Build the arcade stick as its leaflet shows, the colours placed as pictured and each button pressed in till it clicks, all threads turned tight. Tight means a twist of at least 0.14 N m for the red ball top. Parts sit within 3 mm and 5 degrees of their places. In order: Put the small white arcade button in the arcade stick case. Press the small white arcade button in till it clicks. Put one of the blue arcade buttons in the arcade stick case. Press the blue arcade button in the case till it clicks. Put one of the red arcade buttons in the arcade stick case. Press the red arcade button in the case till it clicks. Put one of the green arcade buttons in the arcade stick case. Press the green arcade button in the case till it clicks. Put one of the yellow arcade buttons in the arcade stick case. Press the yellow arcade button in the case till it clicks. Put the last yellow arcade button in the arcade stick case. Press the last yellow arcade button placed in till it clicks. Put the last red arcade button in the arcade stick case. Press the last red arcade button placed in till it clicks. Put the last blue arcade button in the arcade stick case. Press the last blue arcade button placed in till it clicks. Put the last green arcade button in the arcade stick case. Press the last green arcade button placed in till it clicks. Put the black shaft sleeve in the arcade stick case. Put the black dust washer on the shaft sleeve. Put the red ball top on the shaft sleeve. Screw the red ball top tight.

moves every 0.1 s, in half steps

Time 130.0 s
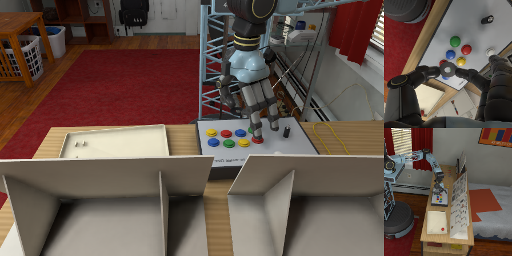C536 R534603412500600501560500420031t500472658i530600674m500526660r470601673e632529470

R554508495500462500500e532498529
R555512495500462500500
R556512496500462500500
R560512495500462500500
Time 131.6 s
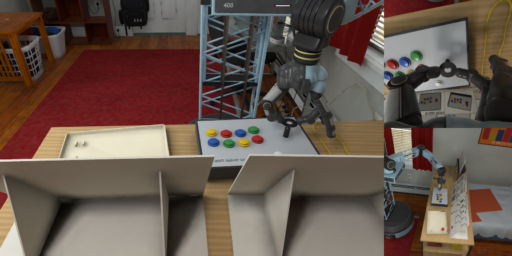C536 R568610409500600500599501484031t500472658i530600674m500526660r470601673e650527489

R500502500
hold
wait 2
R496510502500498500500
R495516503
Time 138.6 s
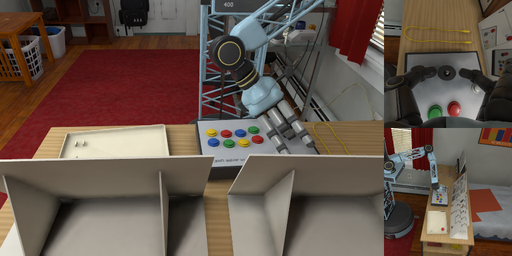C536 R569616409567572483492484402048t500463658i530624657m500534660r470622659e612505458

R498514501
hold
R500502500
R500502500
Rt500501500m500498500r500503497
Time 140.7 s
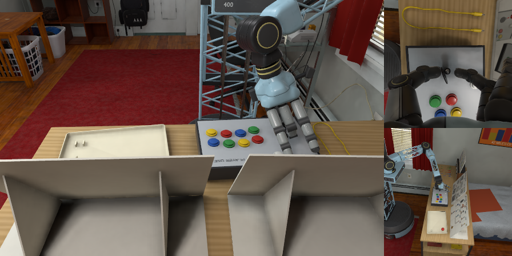C536 R568616409538592491500491400028t500473658i530623658m500524660r470625657e630507470

R503500501507496537500
R502500499507496537500e564528555
R502500499507496537500
R504502498506496535500
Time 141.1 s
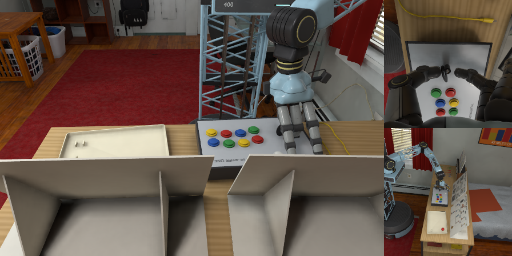C536 R568615409514599497504497400028t500473658i530624657m500524660r470625657e642513480

R502502499505496527500
R500502500503498519500e528528529
R500502500502498513500
R500502500501498511500
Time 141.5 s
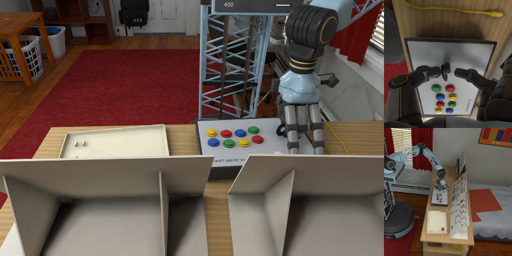C536 R567615409501600500506499400028t500473658i530625657m500524660r470625657e648519486

R500502500502500508500
R500502500502500508500
hold
hold
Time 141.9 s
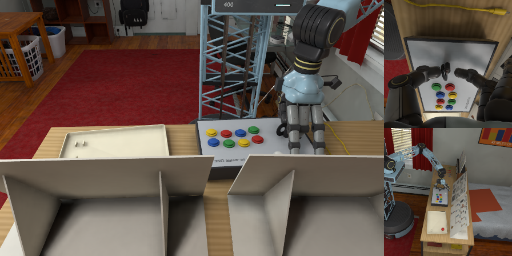C536 R567615409496600500506501400028t500473658i530625657m500524660r470625657e649521488

hold
hold
hold
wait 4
Rt500497500m500504501
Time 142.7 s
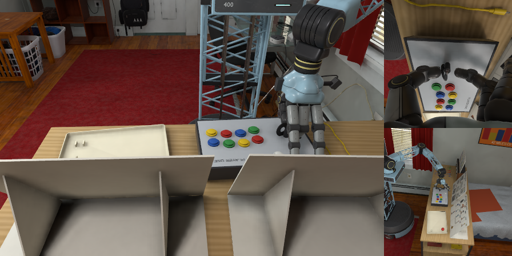C536 R567615409496600500507501400028t500473658i530625657m500524660r470625657e650521488

R498502501t500493500m500508501
R492500506501500497500t500490500m500510500
R486498512m500507500
R482498513500500496500t500496500
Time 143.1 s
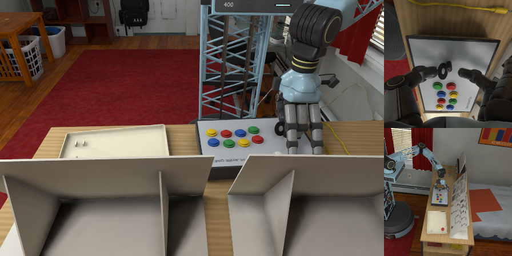C536 R566615410498600501507501400045t500465658i530625657m500533660r470625657e649520488

R485498514
R487498513501500497500
R489500514501500497500
R491502513e500498500
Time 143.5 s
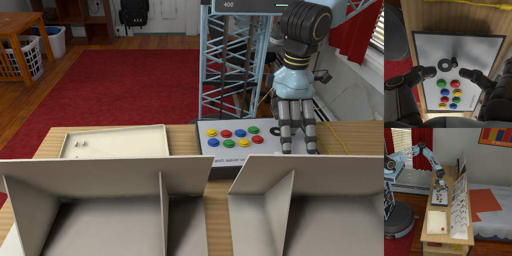C536 R563614413500600501507501400048t500463658i530625657m500534660r470625657e648518486

R493502513
R496502513
R496500513
R495498512
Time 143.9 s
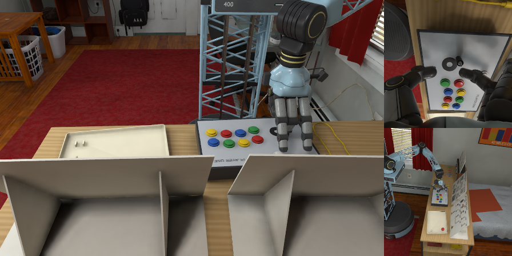C536 R562614416500600501507501400048t500463658i530625657m500534660r470625657e648518487

R496494511
R496488506
R499482503
R498488501
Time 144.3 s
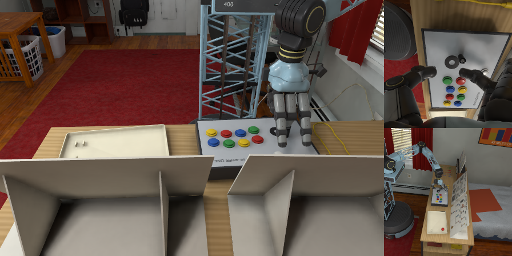C536 R562611417500600501507500400048t500463658i530625657m500534660r470625657e649516488

hold
hold
hold
hold
R501504497500506500500
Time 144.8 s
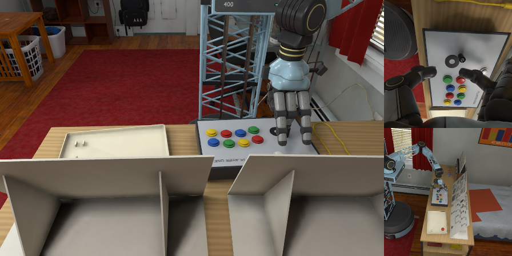C536 R562611418500600501506501400048t500463658i530625657m500534660r470625657e649515488

R501508493500514500500e499506498
R502512490500526500500e499506498
R501514488500532500500e498508496
R501516488500530500500
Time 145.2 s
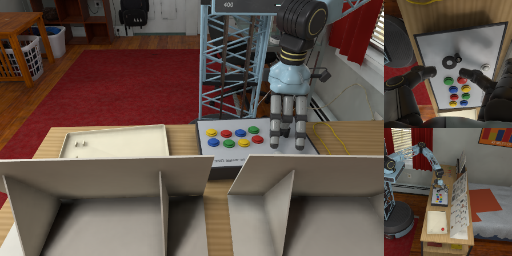C536 R562613415500600501487501401048t500463658i530625657m500534660r470625657e648517487

R502518490500524500500
R502524495500514500500
R500530500e499510498
R500534500e503516501
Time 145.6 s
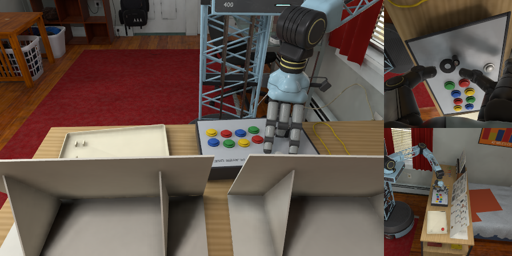C536 R562618415500600501479501402048t500463658i530625657m500534660r470625657e647520486

R500532500e499512498
R500520500e500504500
Re500502500
hold
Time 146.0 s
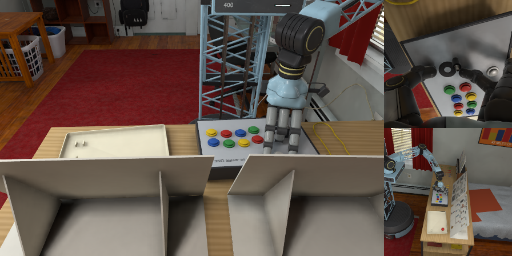C536 R562621415500600501479501402048t500463658i530625657m500534660r470625657e647523486

hold
Rt500501500m500498500
R500502500499502498500t500504500m500495500
Rt500508500m500492500
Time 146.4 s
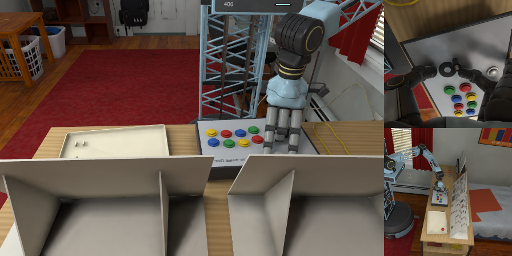C536 R562621414501600501478501402043t500465658i530625657m500531660r470625657e647523485

R500502500500502500500t500510500m500490500
Rt500506500m500495500
R500502500m500495500
R498502501500502500500t500498499m500498499r500499501
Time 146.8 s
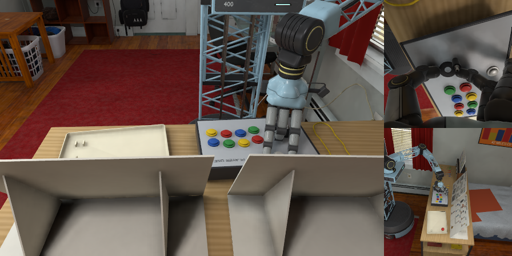C536 R562621414500600501477501403031t500471658i530625657m500525660r470625657e647523486

Rt500500499i500495504m500495498r500496503
R500504500500502500500i500493506r500493506
R500502500t500503499i500492506m500495499r500493506
R498494501t500504499i500492506r500492506
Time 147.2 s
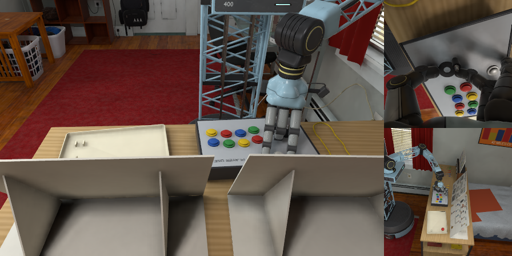C536 R562621414500600501476501403031t500470658i530618662m500524660r470619662e647523486

R498486501i500492506r500492506
R498474501i500492505m500495498r500492506
R496466502i500492505r500492505e503478505
R497462504i500492505r500493504e504478507
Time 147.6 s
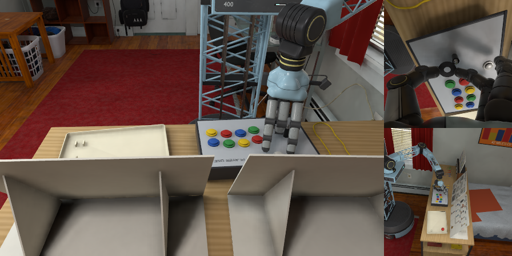C536 R562615415500600501476501403031t500471658i530608669m500524661r470608670e648519486

R498466501e504474507
R501476497500490500500i500494504r500494503e499476503
R501488497500476500500e502488504
R503496496500468500500
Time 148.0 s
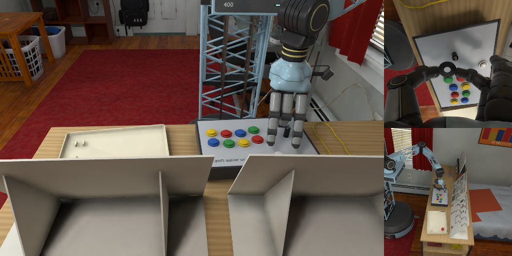C536 R562610414500600500487500401031t500471658i530601673m500524661r470602673e648516487

R503498496500464500500
R503500496500464500500e497492499
R503502496500464500500
R504502498501462502500
